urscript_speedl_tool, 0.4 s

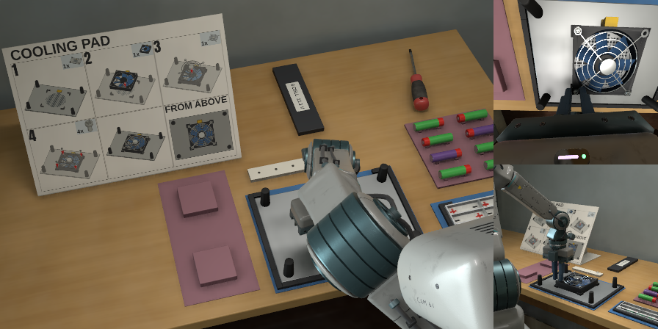R 127 1134 762, 1 100 0, 93 -1 36, 15. Base. Camera 1181, -1 77 64, 100 1 0

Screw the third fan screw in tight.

speedl(in_tool([0.002, 0.001, 0.001, 0.01, 0.01, -2.05]), a=5)
rq_move(219)
set_base([0.000, 0.000, 0.000])
